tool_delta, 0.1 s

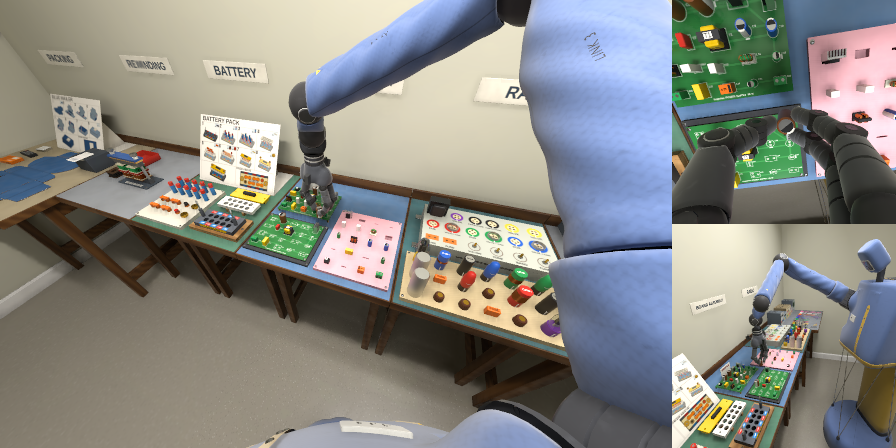R -64 506 626, 1 100 0, 85 -1 -52, 15, tips 0 -20 177, 15 18 178, -15 18 178. Base. Head -7 43. Camera 1424, 0 69 73, 100 0 0

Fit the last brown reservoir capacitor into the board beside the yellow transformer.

R477465505501500452485t500504498i500497499m500497499 B500500500 E501500
